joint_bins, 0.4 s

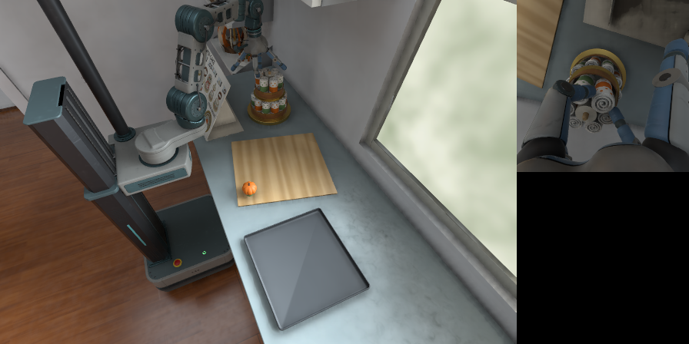R joints -14 -20 18 85 17 74 -43, 586 226 1051, 7 -5 -100, 50 86 0, 39, tips 0 -29 158, 121 0 141, 0 29 157, -120 0 142. Torso joints 589. Base. Camera 177 -813 1683, 22 59 -78, 93 -37 -2

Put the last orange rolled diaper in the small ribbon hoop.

129 127 128 135 121 120 135 63 128 126 129 128 128 128 128 131 129 127 128 128 128 128 128 128
